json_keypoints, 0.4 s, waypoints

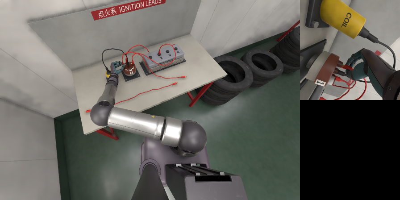R 649 363 135, 75 -64 -15, 66 75 6, 10, tips 14 34 124, 23 58 125, 6 60 124, -10 42 56, -22 41 51. Base. Camera 3 156 834, 43 -1 -90, -2 -100 0
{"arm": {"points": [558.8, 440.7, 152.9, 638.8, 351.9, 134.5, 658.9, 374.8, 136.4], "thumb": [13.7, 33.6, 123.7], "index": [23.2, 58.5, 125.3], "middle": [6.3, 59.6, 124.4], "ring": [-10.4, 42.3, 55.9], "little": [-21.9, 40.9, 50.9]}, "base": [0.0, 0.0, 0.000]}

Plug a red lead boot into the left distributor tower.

{"arm": {"points": [557.3, 437.4, 147.9, 641.3, 353.8, 126.5, 654.4, 368.7, 129.1], "thumb": [21.8, 77.6, 96.7], "index": [18.8, 34.0, 112.4], "middle": [4.7, 36.6, 111.4], "ring": [-10.4, 42.3, 56.9], "little": [-20.9, 41.0, 51.9]}, "base": [0.0, 0.2, 0.000]}
